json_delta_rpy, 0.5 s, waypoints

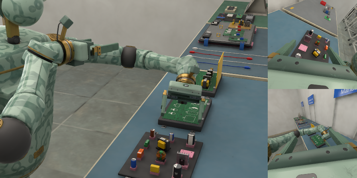R 373 60 1218, 41 91 -6, 91 -40 10, 110. L 609 159 977, 12 -87 -47, -97 -20 11, 110. Base. Camera 827 -923 1541, -31 87 -40, 94 34 1

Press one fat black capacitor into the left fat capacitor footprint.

{"right": {"position": {"x": -0.1, "y": 0.3, "z": 0.2}}, "left": {"position": {"x": 18.3, "y": 16.5, "z": -24.1}, "rotation": {"roll": 15.3, "pitch": -0.5, "yaw": 0.3}}, "base": {"forward": -0.1, "left": 0.2, "turn_left": 0.0}}
